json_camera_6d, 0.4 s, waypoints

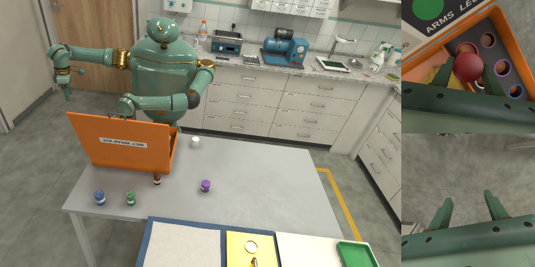R -663 -192 1260, -11 79 61, 27 61 -74, 59. L -403 39 1216, -36 84 40, -65 -53 54, 51. Base. Camera 941, 11 -78 -62
{"right": {"position": [-0.663, -0.192, 1.260], "rotation": [0.956, -0.088, 0.281, 0.275, 0.610, -0.744], "gripper": 0.059}, "left": {"position": [-0.403, 0.039, 1.216], "rotation": [-0.666, 0.062, -0.743, -0.651, -0.534, 0.539], "gripper": 0.051}, "base": [0.000, 0.000, 0.000]}

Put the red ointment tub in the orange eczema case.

{"right": {"position": [-0.663, -0.193, 1.260], "rotation": [0.956, -0.088, 0.281, 0.275, 0.610, -0.744], "gripper": 0.059}, "left": {"position": [-0.418, 0.065, 1.221], "rotation": [-0.665, 0.057, -0.745, -0.651, -0.532, 0.541], "gripper": 0.041}, "base": [0.000, 0.000, 0.000]}
